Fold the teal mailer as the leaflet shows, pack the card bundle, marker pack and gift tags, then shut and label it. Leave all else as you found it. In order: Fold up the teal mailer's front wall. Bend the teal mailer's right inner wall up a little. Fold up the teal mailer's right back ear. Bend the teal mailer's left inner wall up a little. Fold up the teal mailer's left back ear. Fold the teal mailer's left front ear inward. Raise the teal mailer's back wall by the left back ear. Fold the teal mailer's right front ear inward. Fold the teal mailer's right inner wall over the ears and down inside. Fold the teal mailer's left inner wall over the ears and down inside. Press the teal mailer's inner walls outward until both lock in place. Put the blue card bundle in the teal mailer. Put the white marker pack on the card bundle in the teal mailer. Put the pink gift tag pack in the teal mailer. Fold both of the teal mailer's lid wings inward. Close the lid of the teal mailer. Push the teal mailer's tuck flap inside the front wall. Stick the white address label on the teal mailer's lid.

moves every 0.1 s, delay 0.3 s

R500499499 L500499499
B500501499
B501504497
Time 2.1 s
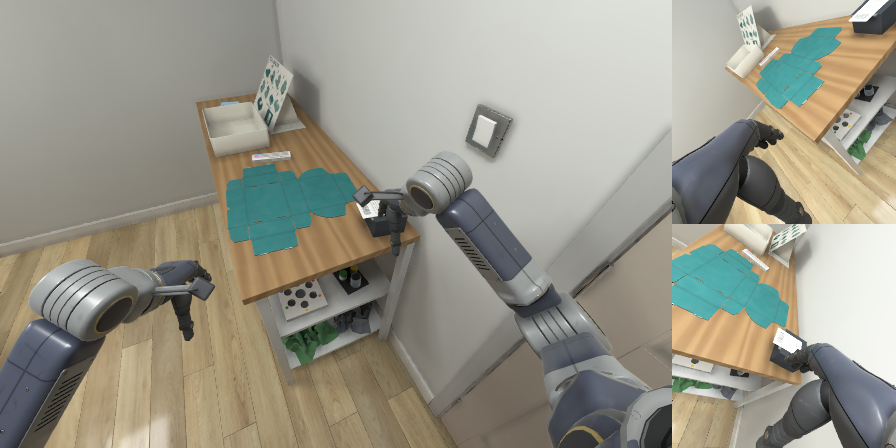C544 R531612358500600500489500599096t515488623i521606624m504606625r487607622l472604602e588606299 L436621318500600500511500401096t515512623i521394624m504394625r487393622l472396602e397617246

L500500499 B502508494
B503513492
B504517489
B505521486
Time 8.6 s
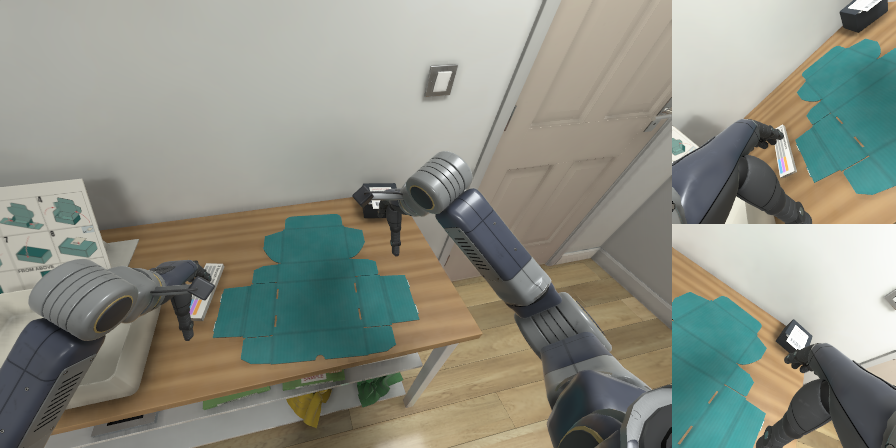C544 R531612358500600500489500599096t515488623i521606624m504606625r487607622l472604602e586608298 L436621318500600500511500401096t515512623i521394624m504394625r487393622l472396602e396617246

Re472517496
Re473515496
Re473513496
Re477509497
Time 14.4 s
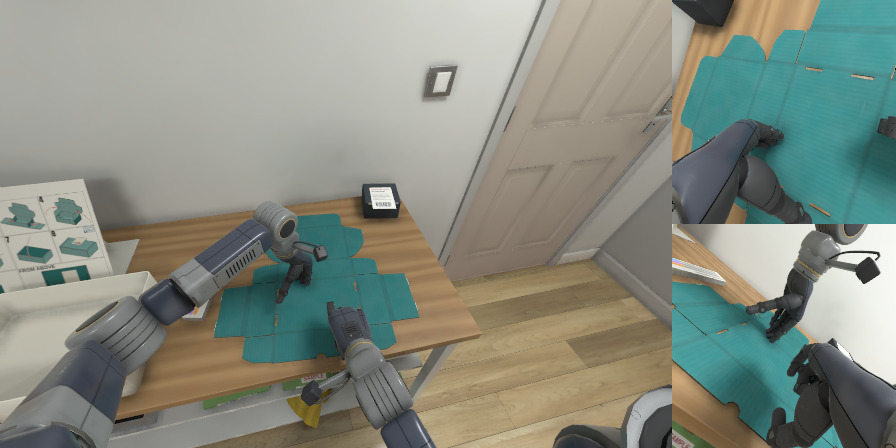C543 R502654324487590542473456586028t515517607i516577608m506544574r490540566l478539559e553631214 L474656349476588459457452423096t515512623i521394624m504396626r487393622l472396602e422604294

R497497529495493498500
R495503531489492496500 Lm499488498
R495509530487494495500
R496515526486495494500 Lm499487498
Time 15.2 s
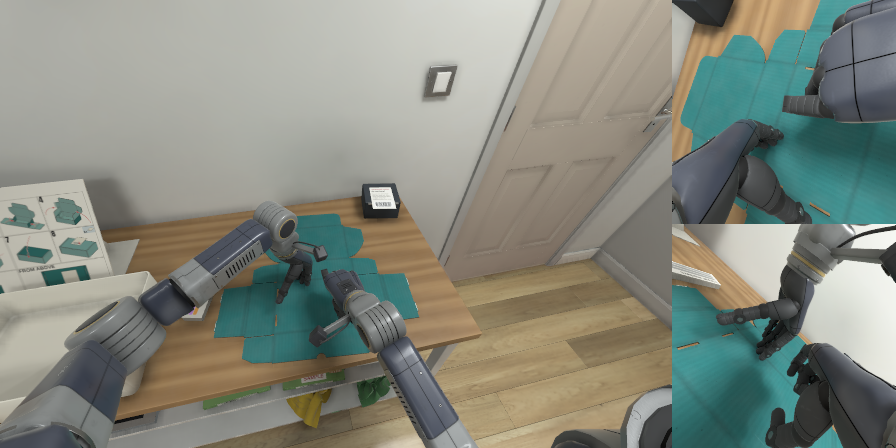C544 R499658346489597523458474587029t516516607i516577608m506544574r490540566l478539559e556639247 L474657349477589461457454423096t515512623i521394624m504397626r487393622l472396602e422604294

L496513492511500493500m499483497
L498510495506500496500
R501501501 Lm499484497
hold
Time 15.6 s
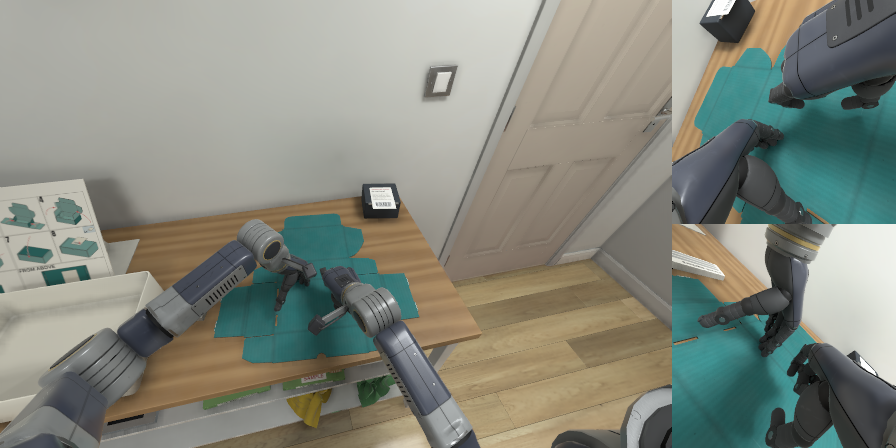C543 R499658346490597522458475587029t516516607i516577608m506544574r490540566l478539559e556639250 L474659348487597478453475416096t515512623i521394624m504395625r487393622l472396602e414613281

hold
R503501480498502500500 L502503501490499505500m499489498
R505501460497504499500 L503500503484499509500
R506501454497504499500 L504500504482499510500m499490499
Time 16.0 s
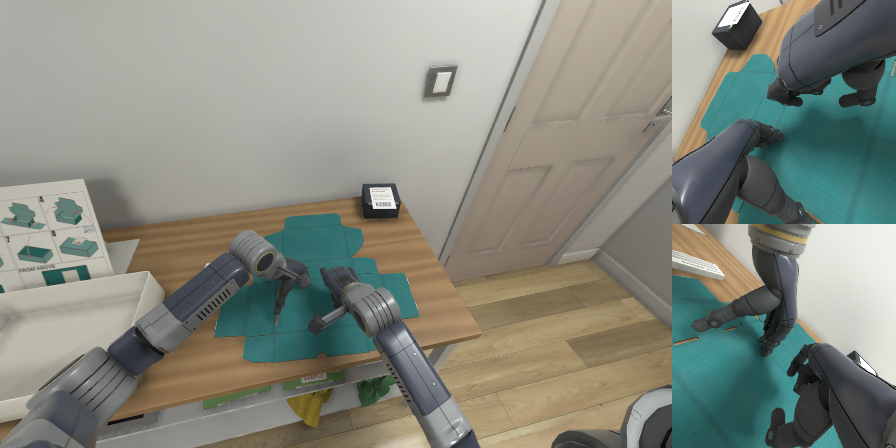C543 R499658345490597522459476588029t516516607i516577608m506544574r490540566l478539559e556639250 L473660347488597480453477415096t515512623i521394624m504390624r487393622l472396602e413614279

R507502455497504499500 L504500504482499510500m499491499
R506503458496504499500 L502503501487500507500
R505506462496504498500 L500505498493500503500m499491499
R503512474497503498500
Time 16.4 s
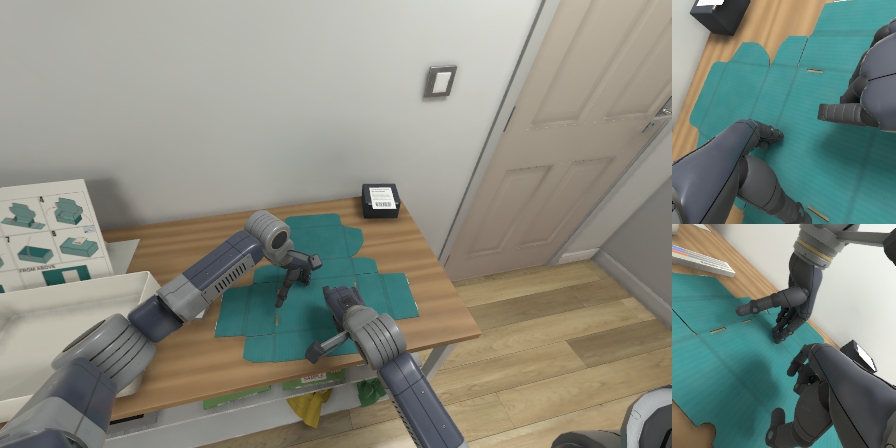C543 R502659327492598519463480591029t516516607i516577608m506544574r490540566l478539559e557638232 L474657349478590462457456421096t515512623i521394624m504392625r487393622l472396602e421605293

R501518488498503499500
R500518497 Lm500492499
R500514500499501500500 L499507497
R501508501499501500500
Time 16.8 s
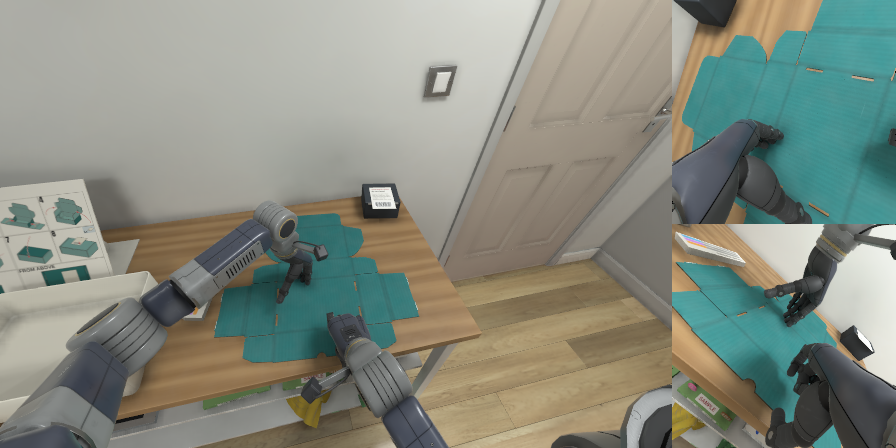C543 R503664316495599515468484593029t516516607i516577608m506544574r490540566l478539559e558634221 L475656350477588459458453422096t515512623i521394624m504391625r487393622l472396602e422604294

Lm500493499
Rt499500500
Lm500494499
hold
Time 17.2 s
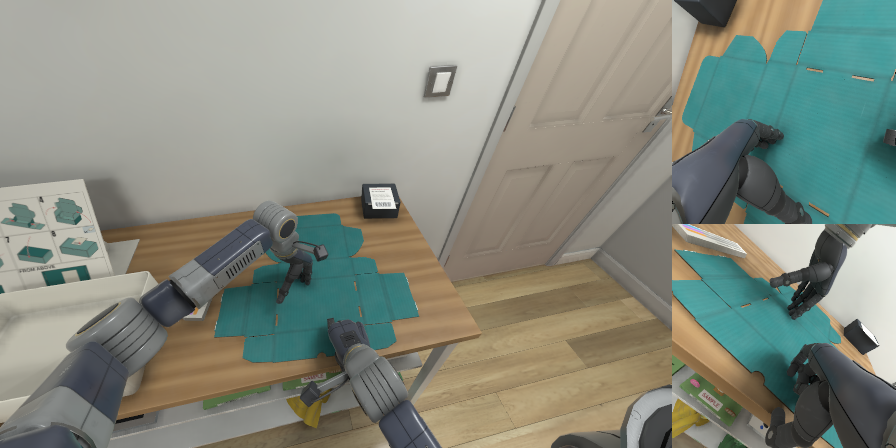C543 R503667316495599514469485594029t516516607i516577608m506544574r490540566l478539559e558634221 L475656350477588459458453422096t515512623i521394624m504392625r487393622l472396602e422604294

R500502503
R500502506 Lm500495500
R500502508
R500501508
R500501506 Lm500496500
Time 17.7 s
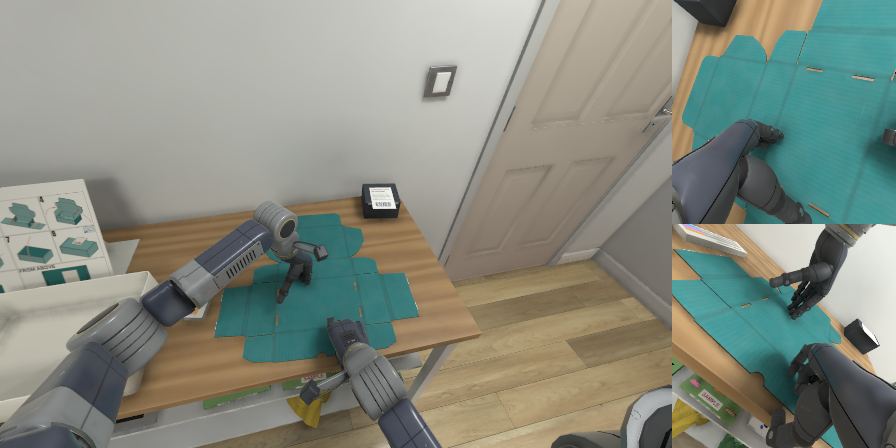C543 R503667317495599513469486594029t516516607i516577608m506544574r490540566l478539559e557635222 L475656350477588459458453422096t515512623i521394624m504392625r487393622l472396602e422604294

R500500505
R500496504503500501500
R500490503507500502500
R500481505511500503500 Lm500496501
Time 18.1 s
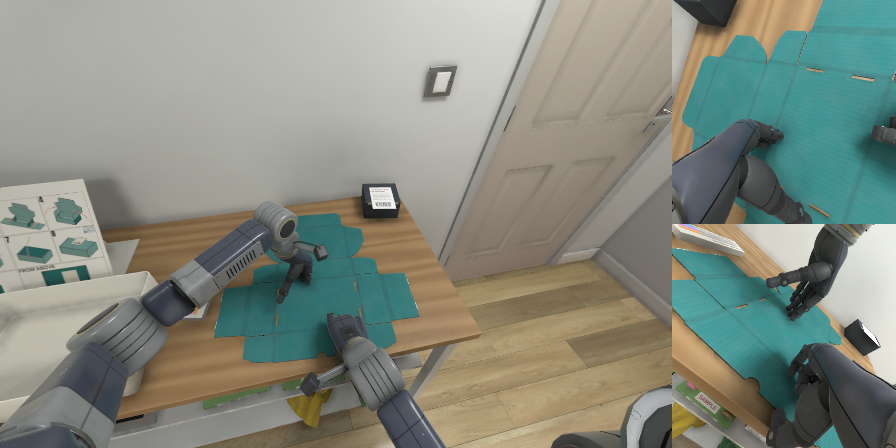C543 R503667319495599513469486594030t516516607i516577608m506544574r490540566l478539559e557636224 L475656350477588459458453422096t515512623i521394624m504392625r487393622l472396602e422604294

R500477506513500504500t500502499 Lm500497501
R499483505510499503500t500503499 Lm501497501
Lm501498501
Rt500504498 Lm502499501
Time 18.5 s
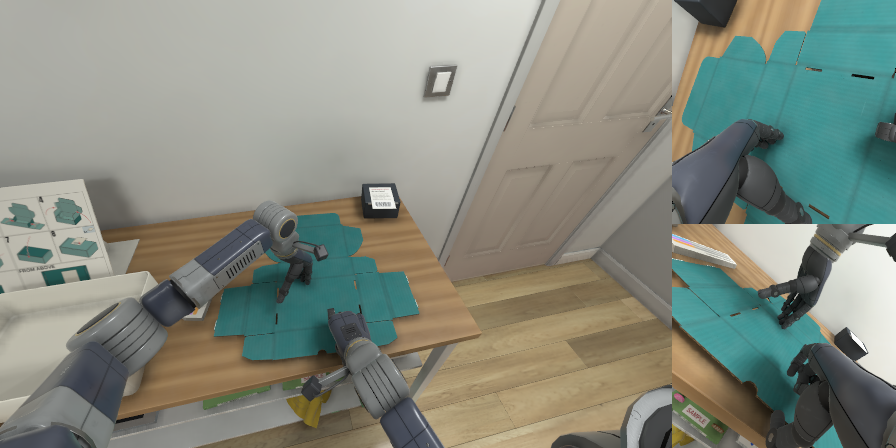C543 R503661321491596526470472591031t516514608i516577608m506544574r490540566l478539559e558634219 L475656350477588459458453422096t515512623i521394624m503392625r487393622l472396602e422604294

Rt500505498
L498508495497500501500
Rt501505498 L497511493502500498500m502500501e490507491
Rt501504498 L496513490508500495500m503500501
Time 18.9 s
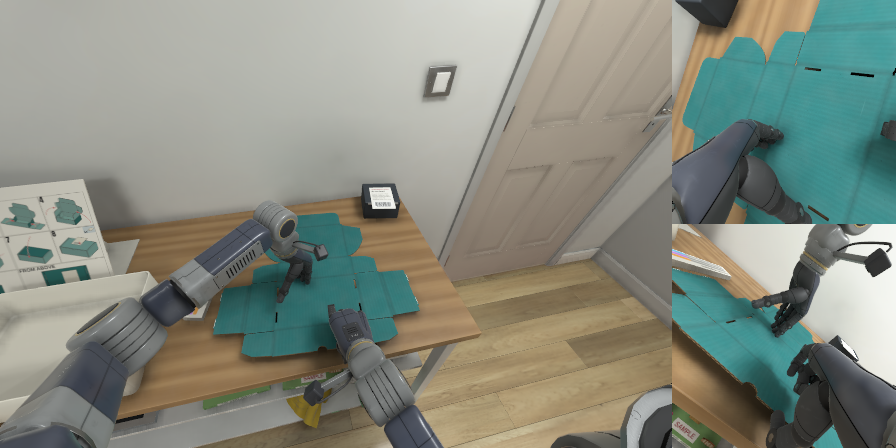C543 R503659321490595529470469590031t515515608i516577608m506544574r490540566l478539559e558633218 L474656350477589460458454422096t515512623i521394624m503392625r487393622l472396602e422604294

L495515488511500493500m503500501
Rt501503498 L496515489511500492500
Rt501503498 L497516490511500492500m503502502
L499516491511500493500m503503502
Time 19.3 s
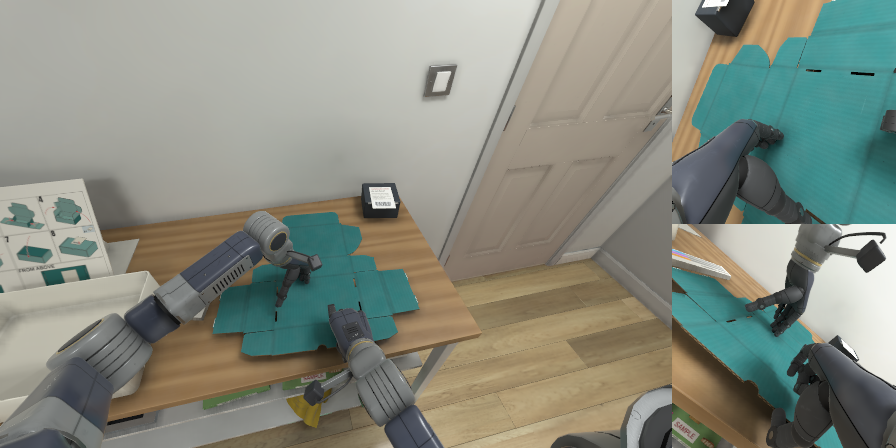C543 R503659321490595530470469590028t516517607i516577608m506544574r490540566l478539559e558633218 L474658349485595475456470415096t515512623i521394624m503391625r487393622l472396602e415610285

L499516492511500493500m503504502
R499497504501500501500 L500515493511501493500m503506502
R500489508507500503500t501501499 L501511495506501496500
R502480511512499504500t500500499 Lm502507501
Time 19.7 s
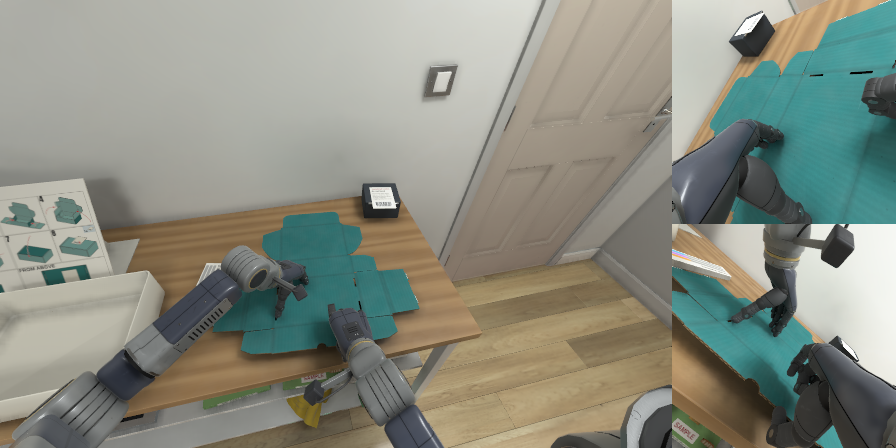C543 R503659321490595530470469590027t516518606i516577608m506544574r490540566l478539559e558633218 L473663347499600500455499411096t515513623i521394624m504390625r487393622l472396602e411621267

R502484508509498503500
Rt499500499 Lm501507501
Lt501499501m501507501
Rt498500499
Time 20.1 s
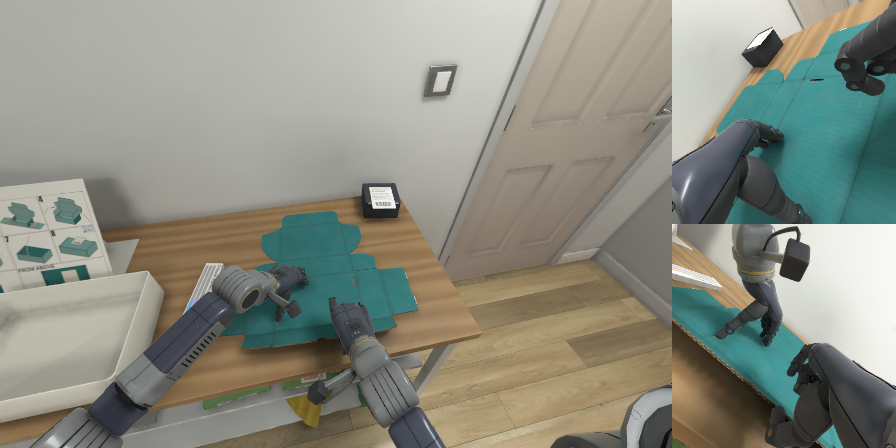C544 R503654325486590540470457585028t517517607i516577608m506544574r490540566l478539559e558632216 L473663347501600504454504411096t515513623i521394624m505392625r487393622l472396602e412624261

L500506497497500501500t501498501
R501497502502499500500 L500503498492500504500m500506501
R502497505503499501500 L501500500486500507500m500507501e500480535
R501496508505499502500 L502498502483500509500
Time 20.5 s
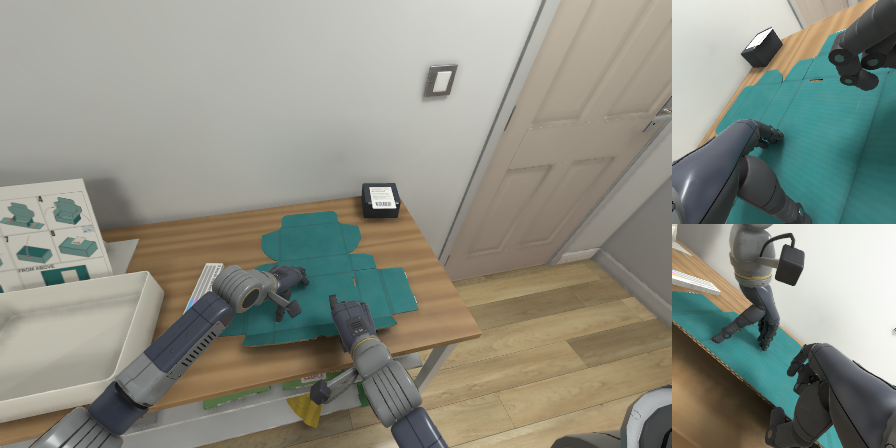C543 R503654325485590541470456585029t516516607i516577608m506544574r490540566l478539559e558632216 L473663347500600501454501411096t515512623i521394624m505392625r487393622l472396602e412624262

R499494511506499502500 L503498503481500509500t500501500m500510502
R498494513505500502500 L503498502480499509500
R498496516503500501500 L503498502480499510500m501510503
R497499523498496499500 L502499502481500510500
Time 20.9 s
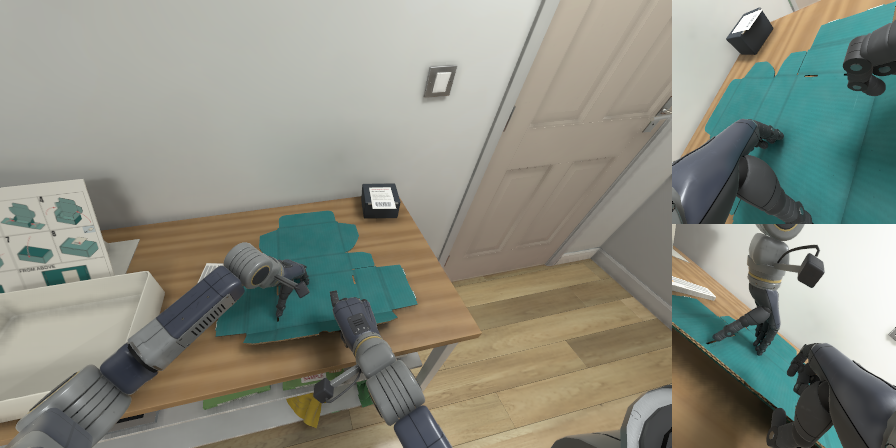C543 R503652328483587547469450581029t515516607i516577608m506544574r490540566l478539559e558632216 L474660348491598483456481412096t515511623i521394624m504392624r487393622l472396602e413615278

R495502530493493497500 L502499502482500509500
R493507531489493495500t500500499 L502501499487500506500m501507503
R493511530487494494500 Lm501502502
R494517526486494494500 L499504496m501499501
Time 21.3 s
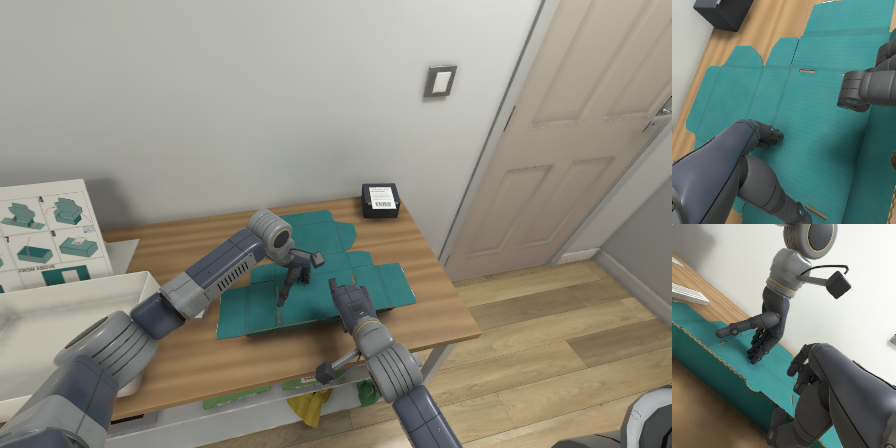C543 R502651337481588544465453581028t516517607i516577608m506544574r490540566l478539559e558637228 L474657350479590461461456419096t515512623i521394624m504399625r487393622l472396602e421605293

R495519522487496494500 L498505495498500500500m501497500
R498514513492498496500 L497508493504500497500i502501501m500495500
R500506504497499498500t500498500 L496511491510500495500m500494499
Rt499498500 L496512489513500493500m499491499
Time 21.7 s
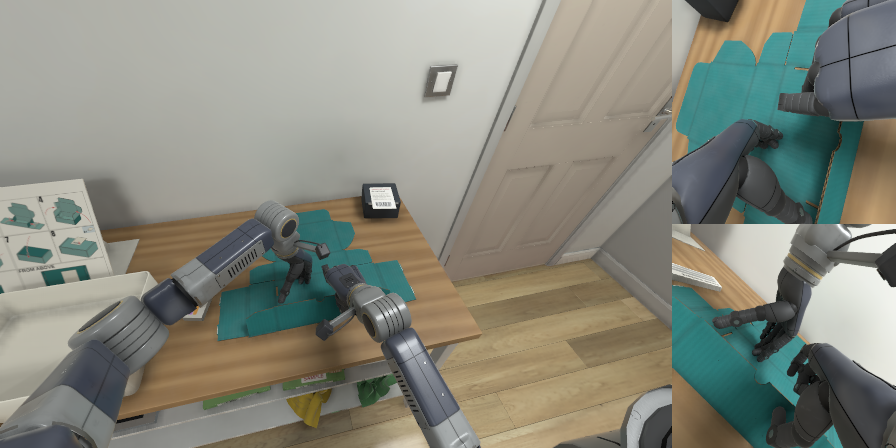C544 R499657348488597523455474585028t516518606i516577608m506544574r490540566l478539559e554639249 L475657350480589459461455420096t515512623i520394624m505402627r487393622l472396602e423604293

L496512490513500493500i500499500m499490499e482521469
L498510494507501496500i499498499m499490499
R500502500 Lm500489499
Lm500489499
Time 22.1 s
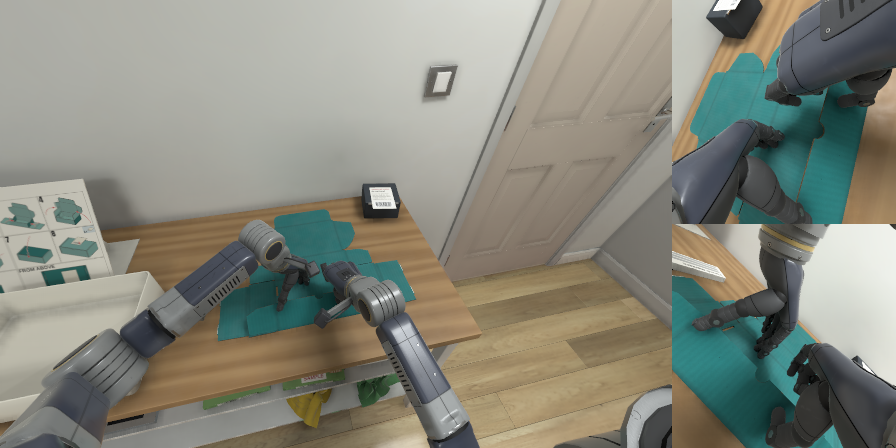C543 R500657349488597522454475585029t516517607i516577608m506544574r490540566l478539559e554639252 L474660348490597480457478413096t516514623i522396625m504399626r487393622l472396602e414613281

Rt500498500 L500506499498500501500t498497501m500488499
Lm500486498
Lt498496501m500485498
R503499499500499500500 L500506499498500500500t498496501m500484498
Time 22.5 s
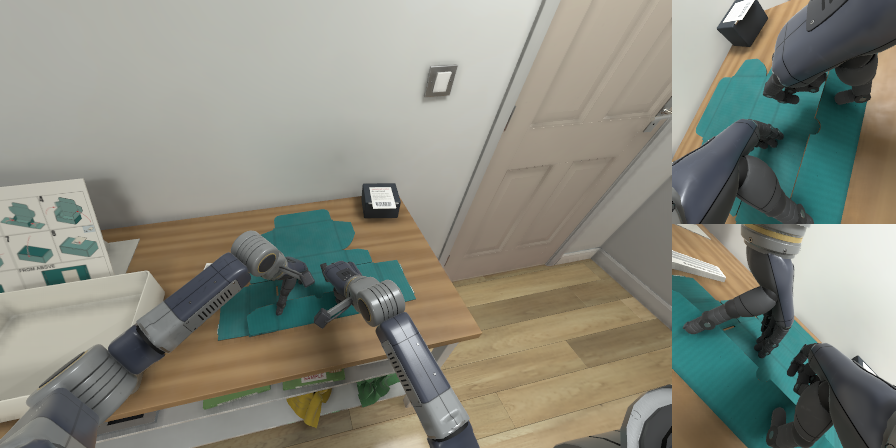C543 R500658349488597522454475585029t516517607i516577608m506544574r490540566l478539559e554639252 L474660348490598481457478412096t516514622i521394624m504399626r487393622l472396602e413614280

R517488497500494500500t500500499 L500508498502500499500t498496501m500484498
R532477496499489499500 L499510498505500497500t498495501m500484497
R542482502498486498500 L499510497
R546493510498483498500t501500500 L499509499500501500500t497492503m500490498
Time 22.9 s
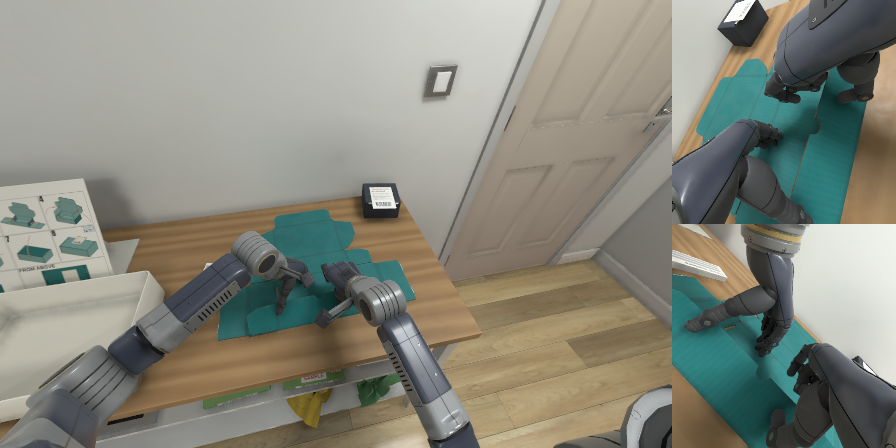C543 R503656348488597521451476583030t516516607i516577608m506544574r490540566l478539559e554639251 L474660348491598483457481412096t516515622i521394624m504395625r487393622l472396602e413615278

R547501515498482498500 Lt497491503m500495500
R547503517498482498500 Lt497490503m500497500
R545506519498482498500 Lt497488503m500498500
R542509522498482497500 Lt496487503m500499500
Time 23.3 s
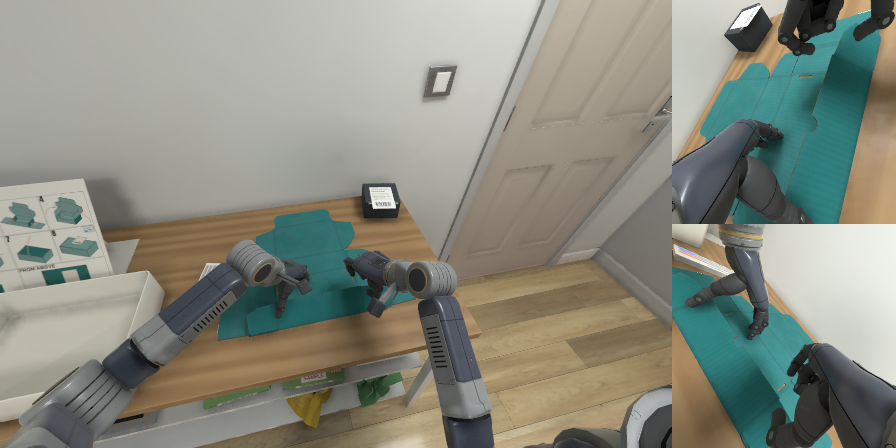C543 R524652353486598515429480567029t516516607i516577608m506544574r490540566l478539559e555639259 L474661348493599487456485411096t516517621i521394624m504387624r487393622l472396602e412617276

R539514525498482497500 Lt496486504m500500501
R536518525498483498500 Lm500502501
R526522519499487498500 L499508499t496484504m500503502
R514524512500493498500 Lt496483504m500504502
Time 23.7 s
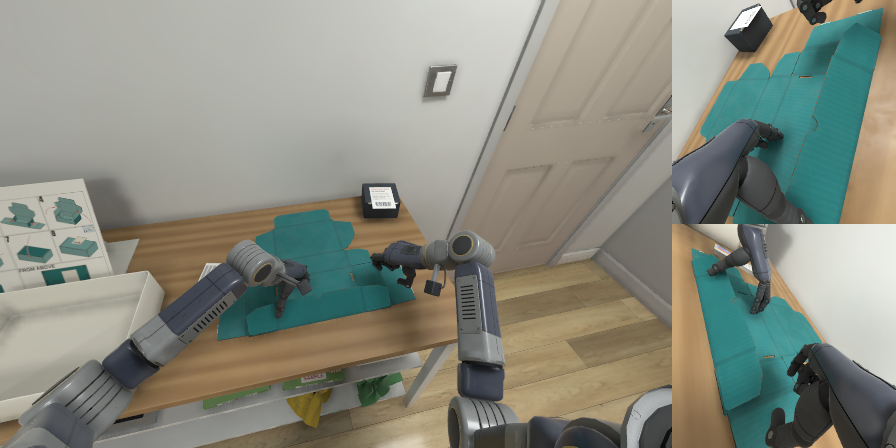C543 R543656362486599508413484546029t516516607i516577608m506544574r490540566l478539559e561633276 L474661348493599487456485411096t516517621i521394624m504387624r487393622l472396602e412617275

R505521505500497499500 Lt497482504m500505502
R499516501 Lm501506502
R496509500 Lt497482504m501508502
R494504499 Lt497483504m501509502
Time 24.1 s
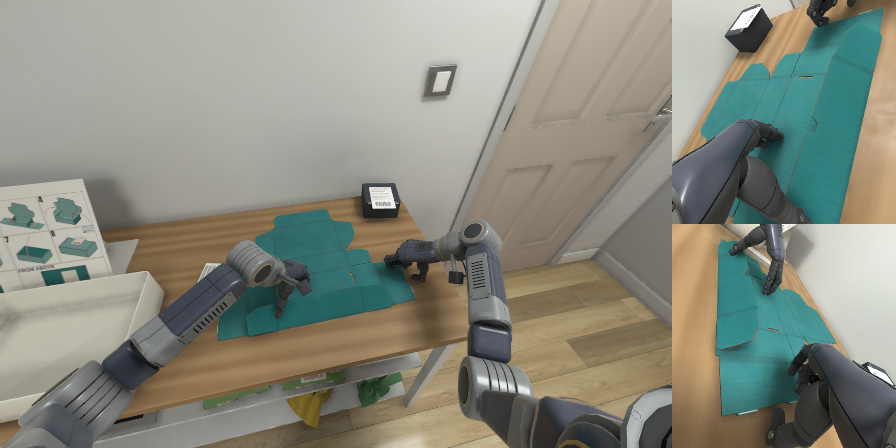C543 R548665367487599505408485537029t516516607i516577608m506544574r490540566l478539559e565628284 L474661347493599487456485411096t515516621i521394624m503387624r487393622l472396602e412617275

R493501498 Lt496483504m501510502
R493501498 Lm501511502
R494501498t499500500 Lt496484504m501512503
R494500498t500501500 Lm501513503
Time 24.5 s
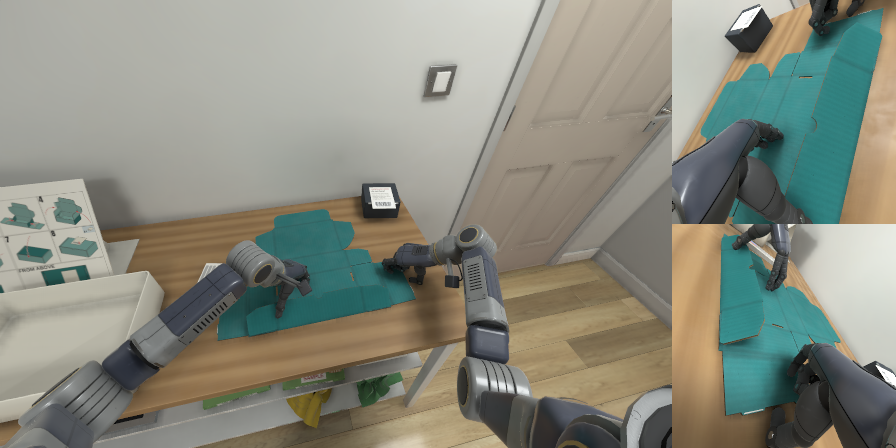C543 R546667366487599506408486537029t516516607i516577608m506544574r490540566l478539559e564629284 L474661347493599487456485411096t515517621i521394624m503388624r487393622l472396602e412617275

R494496499 Lm501513503
R494492499
R492485498t503502499 Lm502513502
R488479498t503503498 Lt497483504m502514502
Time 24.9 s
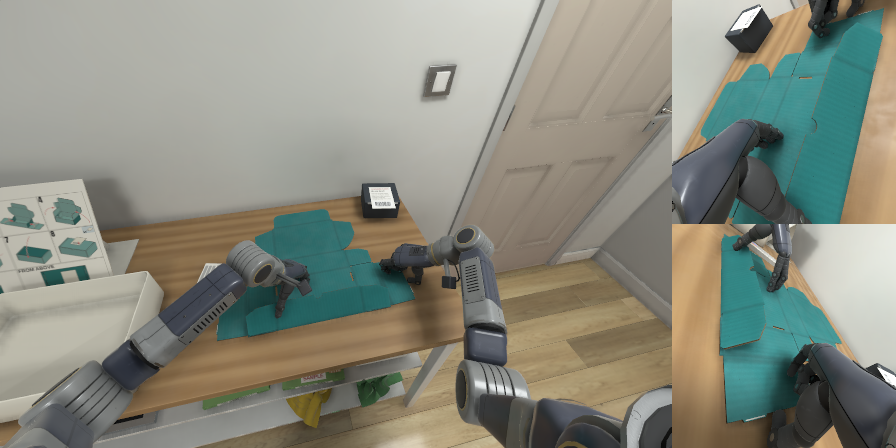C543 R545666366487599506408486537031t514515608i516577608m506544574r490540566l478539559e564629283 L474661348493599488456486411096t514518621i521394624m503390625r487393622l472396602e412617275

R485479497 Lt499484504m502512502
R482482496t503504498
R478486495 Lt502485504
R477490495t504504498 Lt503486504m501508502
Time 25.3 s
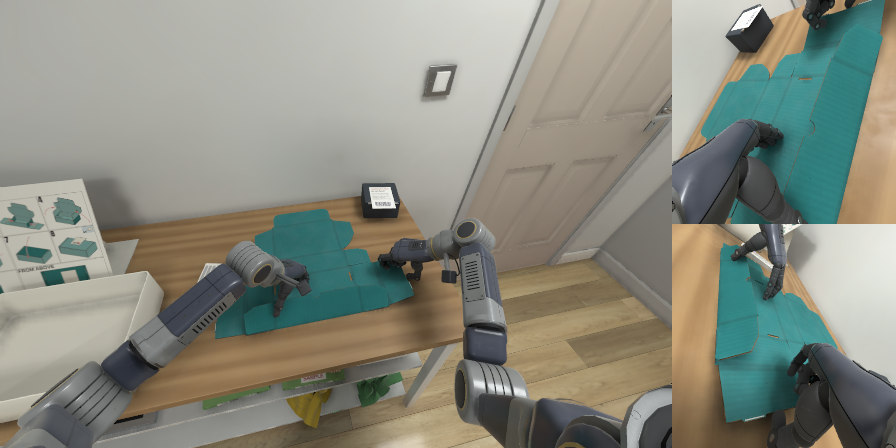C543 R542658365487599506408486537030t514515607i516577608m506544574r490540566l478539559e563629283 L473661348493599488456486411096t510517621i521394624m504396625r487393622l472396602e412617275

R482498496 Lt504487504m501506502
R490504498 Lt505488503m501505502
Rt502499500 Lt505489503m501504502
Lm501503502
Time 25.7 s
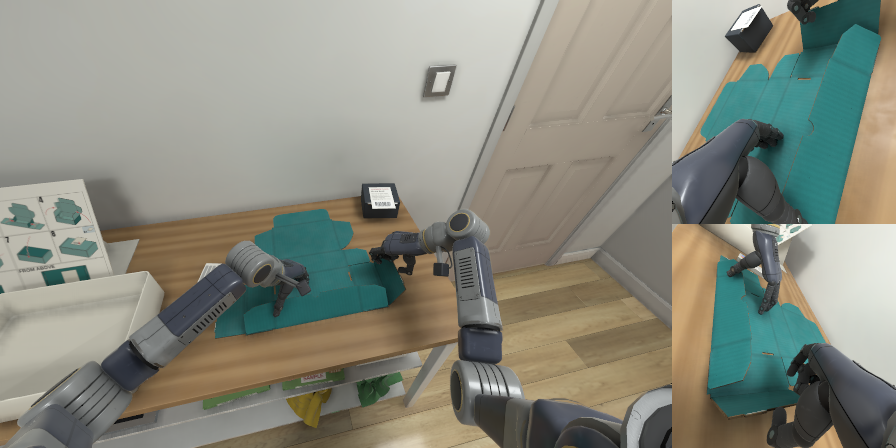C543 R536652364487599506408486537026t517519606i516577608m506544574r490540566l478539559e562630284 L473661348492599488456486411096t511516621i521394624m504398625r487393622l472396602e412617275

Rt501497501 Lt504492502
Rt501497501 Lm500502501
Rt501496501 Lt503494501
Rt501496501 Lm500501501
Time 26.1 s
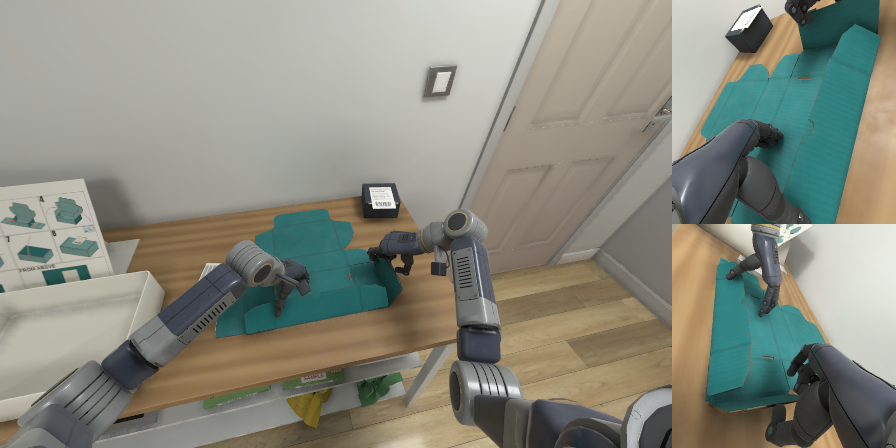C543 R536652364487599506408486537026t517519606i516577608m506544574r490540566l478539559e562630284 L473661348493599488456486411096t515514622i521394624m505397626r487393622l472396602e412617275

Rt501497501 Lm500500501
Lm500499501
Lt500494502m500498501
hold
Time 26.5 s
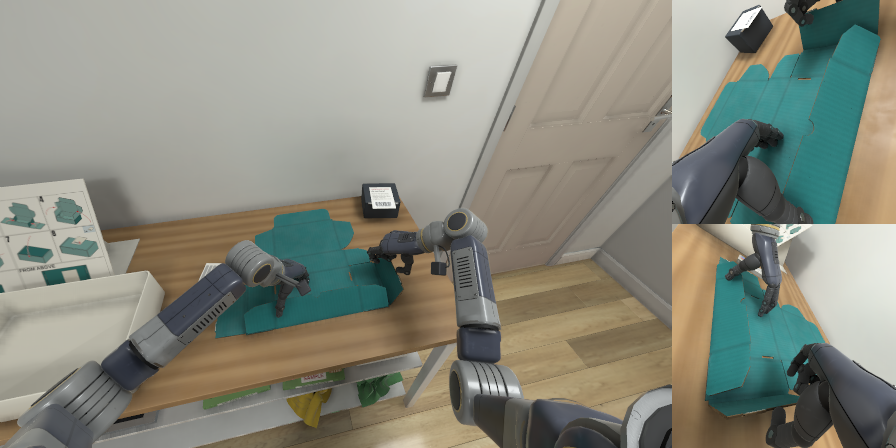C543 R536652364488599506408486537029t516516607i516577608m506544574r490540566l478539559e562630284 L473661348493599488456486411096t516513622i521394624m505397626r487393622l472396602e412617275

Rt502499500 Lm500497501
Lt499492502m500495500
Lt499493501m500494500
Lm500493499
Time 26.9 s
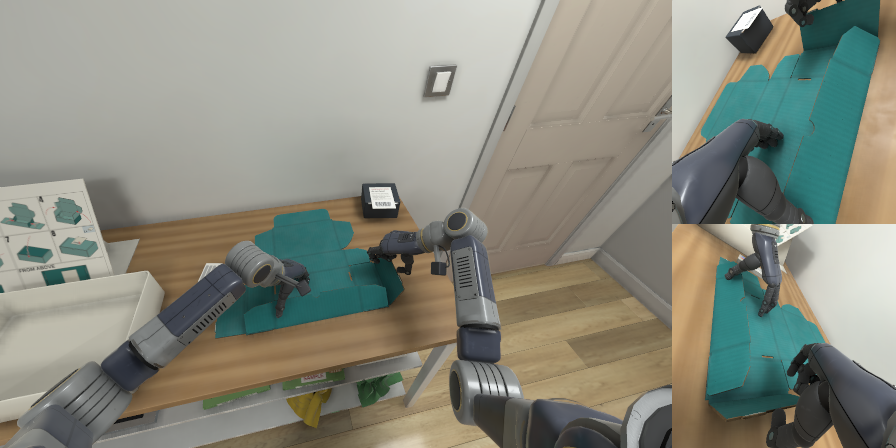C543 R536652364488599506408486537030t515516607i516577608m506544574r490540566l478539559e561630284 L473661348493599488456486411096t516515622i521394624m504398626r487393622l472396602e412617275

Rt503500500 Lt499494501m500493500
Lm500493500
Lm500493500
Lt498494501m500492499
Rt504500500 Lm500491499
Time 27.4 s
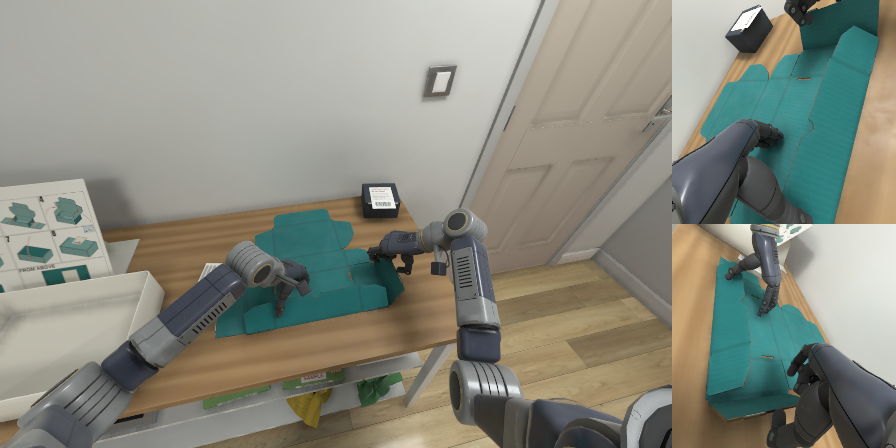C543 R536652364488599506408486537030t515516607i516577608m506544574r490540566l478539559e562630284 L473661348493599488456486411096t516513622i521394624m504397626r487393622l472396602e412617275

hold
Lm501490499
hold
Lm501490499
Lm501489499
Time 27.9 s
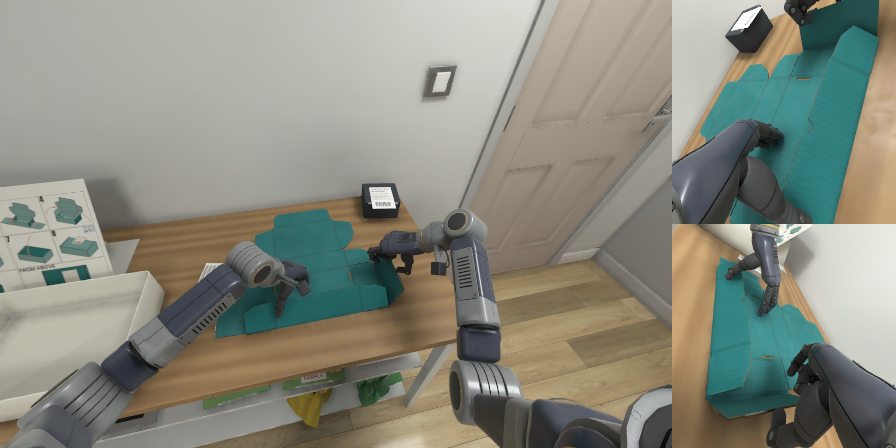C543 R536652364488599506408486537029t516517607i516577608m506544574r490540566l478539559e562630284 L473661348493599488456486411096t515513622i521394624m504396625r487393622l472396602e412617275

hold
Lt498495501
Lm500488499
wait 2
Lm501489498
hold
Rt504499501
Lm500494499
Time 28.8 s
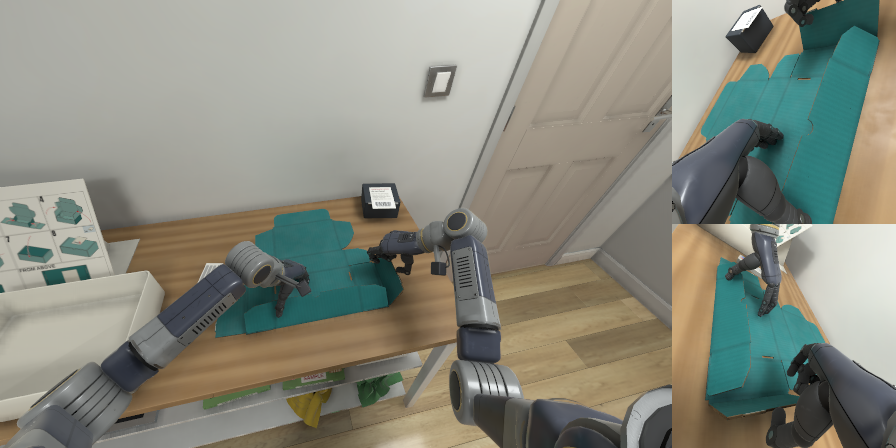C543 R536652364488599506408486537029t516517607i516577608m506544574r490540566l478539559e562630284 L473661348493599488456486411096t515513622i521394624m504392625r487393622l472396602e412617275

Rt503498501 Lm500496500
Lm500498500
Lm500499501
Rt503499500 Lm500500501
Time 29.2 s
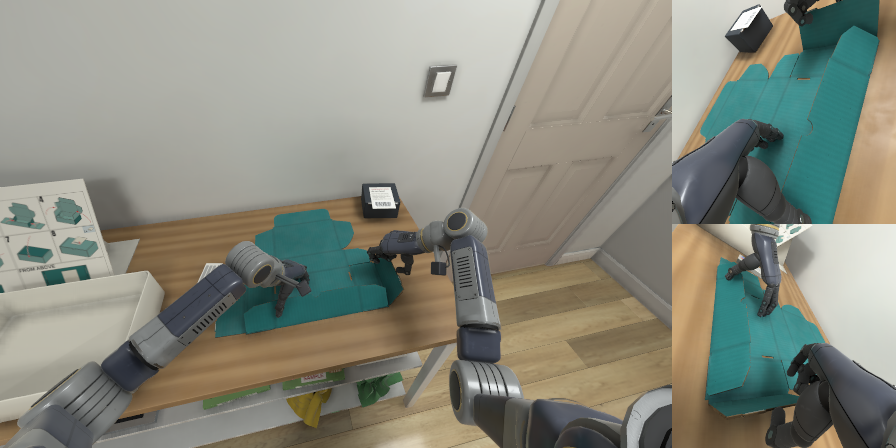C543 R536652364488599506408486537029t516517607i516577608m506544574r490540566l478539559e562630284 L473661348493599488456486411096t514513622i521394624m504388624r487393622l472396602e412617275

Lm500501501
Lm500502501
Lm500503501
Lt500494501m500504502
Rt503500500 Lm500505502
Lm500506502
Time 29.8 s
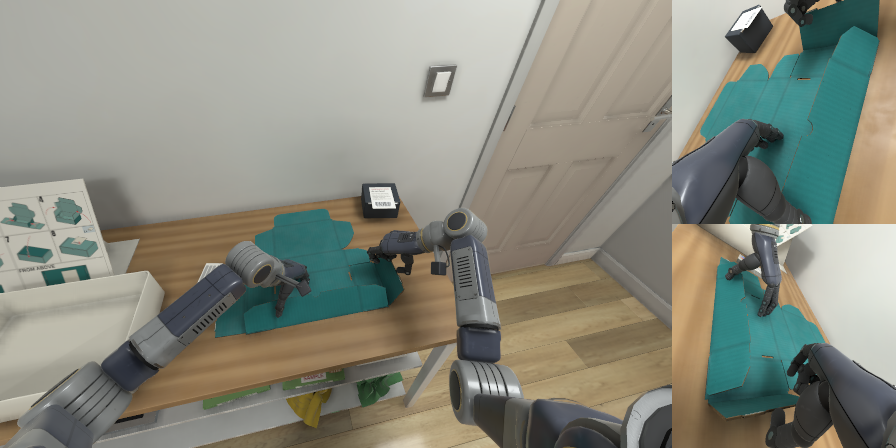C543 R536652364488599506408486537029t516516607i516577608m506544574r490540566l478539559e562630284 L474661348493599488456486411096t514513622i521394624m504389624r487393622l472396602e412617275

Lm500507502
Lm500508502
hold
Lm500509502
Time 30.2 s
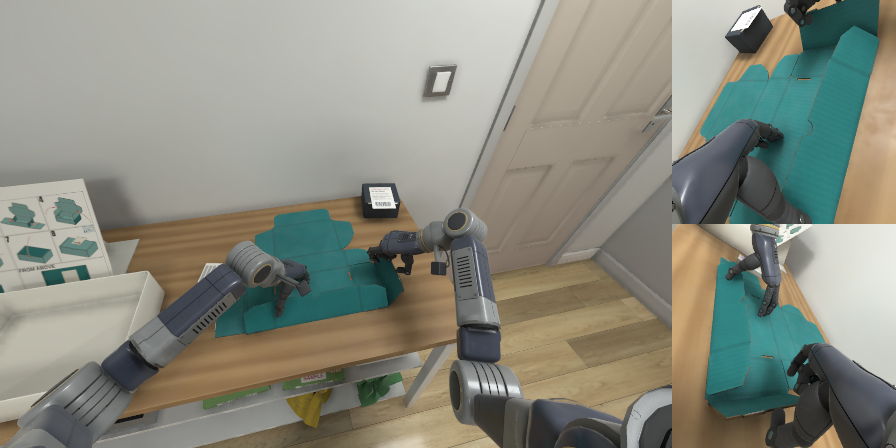C543 R536652364488599506408486537029t516516607i516577608m506544574r490540566l478539559e562630284 L474661348493599488456486411096t515514622i521394624m504389624r487393622l472396602e412617275

L499508499m500510503
Lm500511503
Lt500494502m500511503
Rt502500500 Lm500512503
Lm500513503
Lt500492502
Rt502499500 Lm500512502
Lm500513502
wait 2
Lm501511502
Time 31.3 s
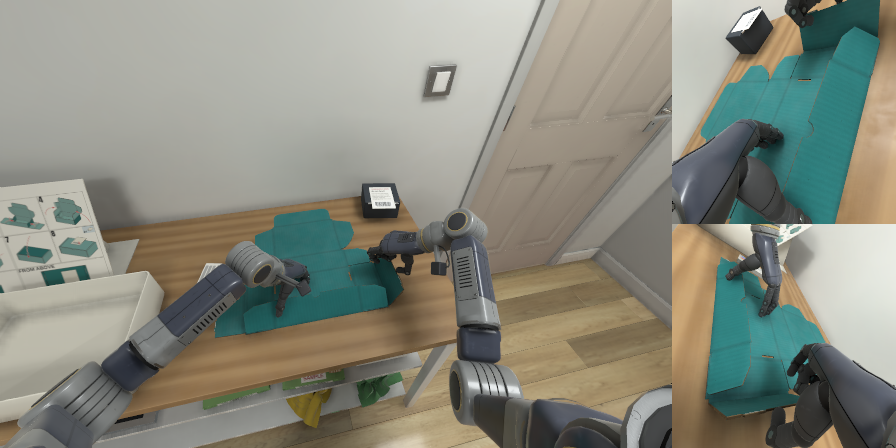C543 R536652364488599506408486537029t516517607i516577608m506544574r490540566l478539559e561630284 L474661348493599488456486411096t515514622i521394624m504394625r487393622l472396602e412617275

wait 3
Rt502499501 Lm500508502
Lm500506502
hold
Lm500505501
Rt502499500
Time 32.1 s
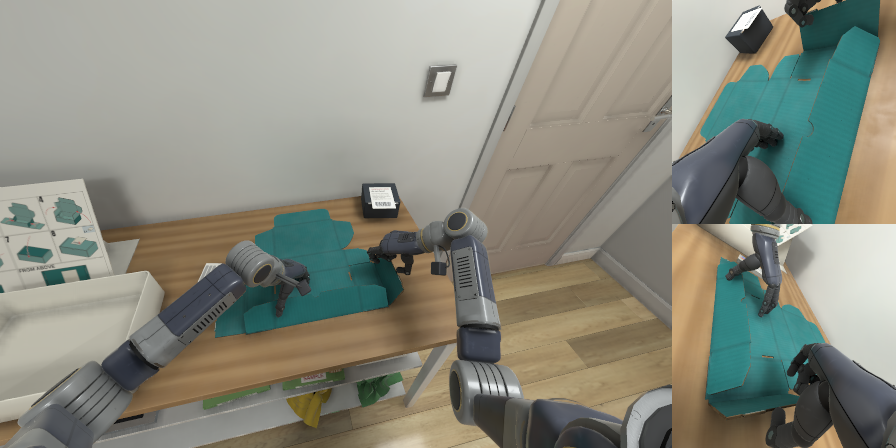C543 R536652364488599506408486537029t516516607i516577608m506544574r490540566l478539559e562630284 L474661348493599488456486411096t515514622i521394624m504397626r487393622l472396602e412617275

Lm500504501
hold
Lm500503502
Lm500502502
hold
Lm499501501
hold
Lm499500501
Rt503500500 Lm499499501
hold
Lm500498501
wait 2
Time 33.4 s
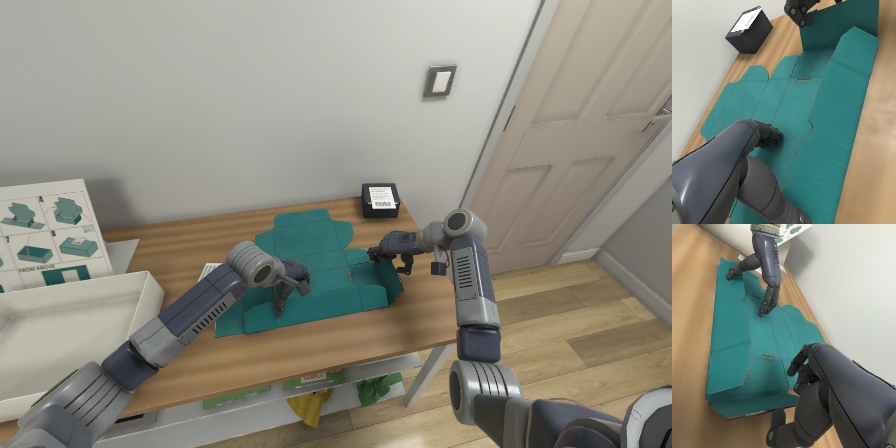C543 R536652364488599506408486537029t516516607i516577608m506544574r490540566l478539559e561630284 L474661348493599488456486411096t515514622i521394624m504396626r487393622l472396602e412617275

Lm500497500
R496506499
R494499508500499501500 L499509499499500500500m499496500
R491489522500498501500 L498510498501500499500
R483490534500498501500t500501500 L498510499501500499500m499496500
R474498539500497500500t498500500 Lm499496500
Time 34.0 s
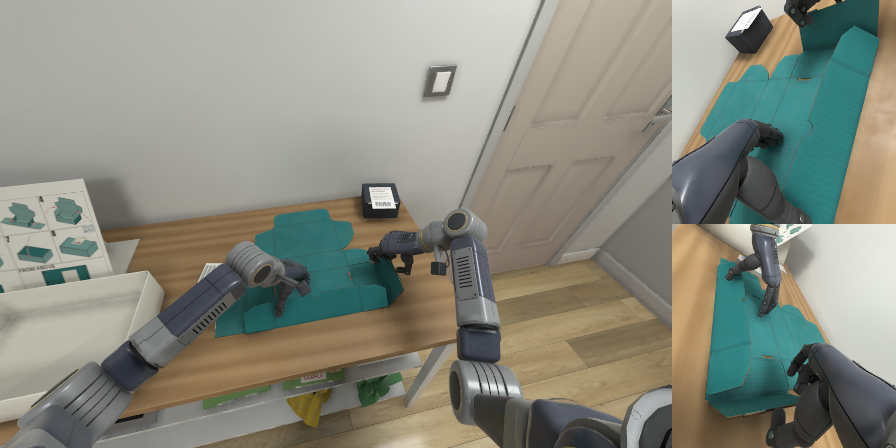C543 R535652366487599505408486536029t518516607i516577608m506544574r490540566l478539559e561629285 L474661348493599489456487411096t515514622i521394624m504396625r487393622l472396602e412617275

R475512538500497500500 Lm499495500
R482523535501497500500
R490528526501498500500t499500500 Lm499494500
R496529515501498500500
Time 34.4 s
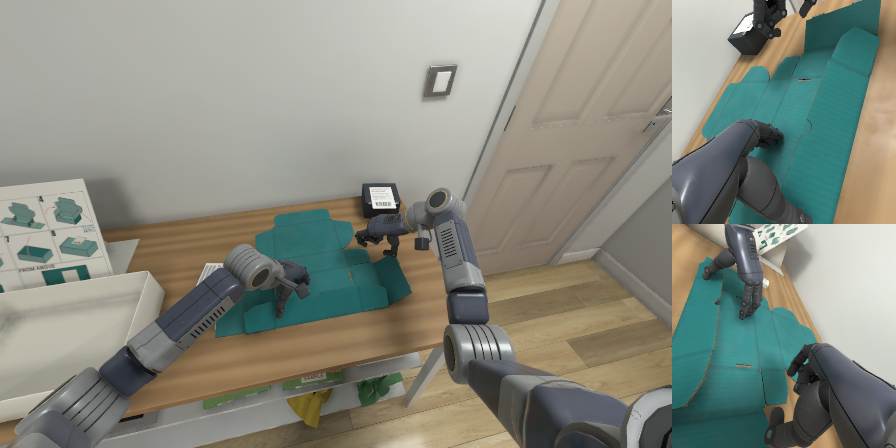C543 R526652381487599504406486532029t517516607i516577608m506544574r490540566l478539559e559618300 L474661347494599490456488411096t515514622i521394624m504395626r487393622l472396602e412618273

R499526507
R499521502 Lm499493499
R497514500
R495505500 Lt499494501
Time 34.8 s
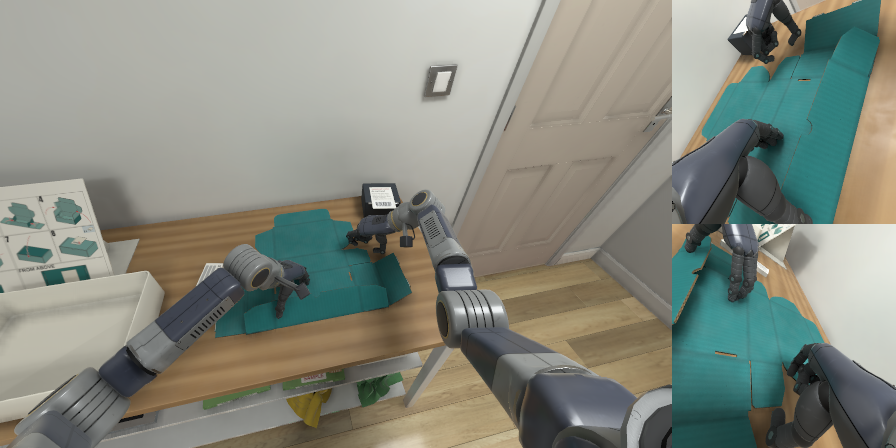C543 R523664388486599504405486529029t516516607i516577608m506544574r490540566l478539560e557610307 L474661347494599490456488411096t515514622i521394624m504395626r487393622l472396602e412618273

R494500500 Lm499492499
R494501499
R495500499
R495500498 Lt498495501
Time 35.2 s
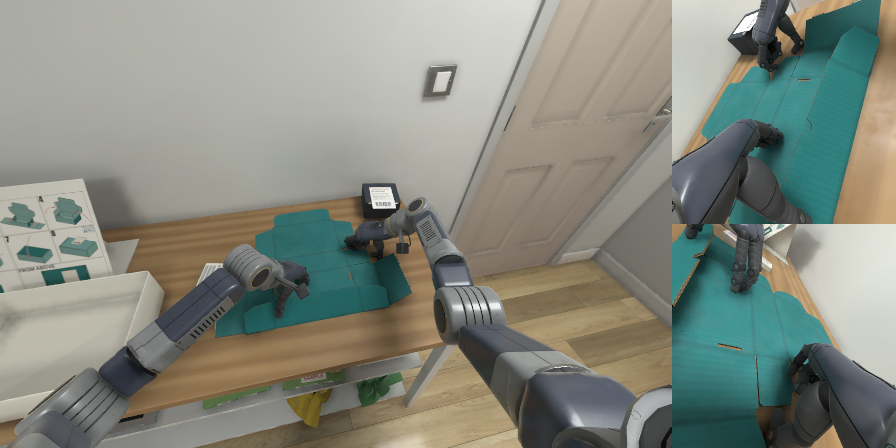C543 R521667388487599505405486529029t516516607i516577608m506544574r490540566l478539560e556610307 L474661347494599490456488411096t515513622i521394624m504395625r487393622l472396602e412618273

R495498498500500502500 Lm499492499
R495494499501500504500t502502499
R494486498502500507500
R492479497503500510500t504503499 L499509499
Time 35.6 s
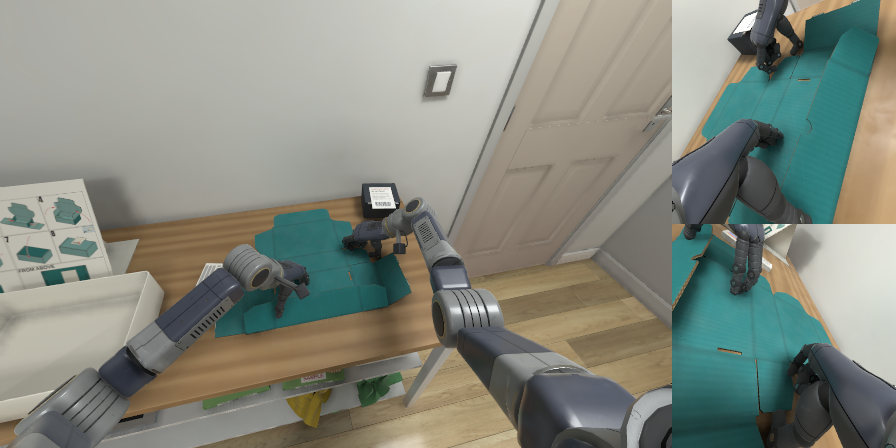C543 R520666388486599505405485529031t514515608i516577608m506544574r490540566l478539560e555611306 L473661347494599490456488411096t515514622i521394624m504394625r487393622l472396602e411618273

R489477495503500512500
R485479494503500513500t505503499 Lm501492499
R481483494503500513500t506503499
R478488493503499513500t506502499
